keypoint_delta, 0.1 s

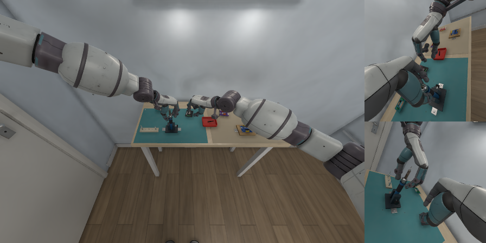R 65 535 550, -27 94 22, -72 -35 60, 11, tips 21 36 153, 23 80 155, 9 54 93. L -71 529 508, 0 100 -2, -73 -2 -68, 34, tips 22 -31 153, 34 -85 154, 9 -85 154. Base. Head 0 49. Camera 1443, 0 75 66, 100 0 0

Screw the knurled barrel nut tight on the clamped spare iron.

R499498500503502499496499504t500500500i499500500m500500499 L499498501506501491496501512t500500500i500500500m500499500 B500500500
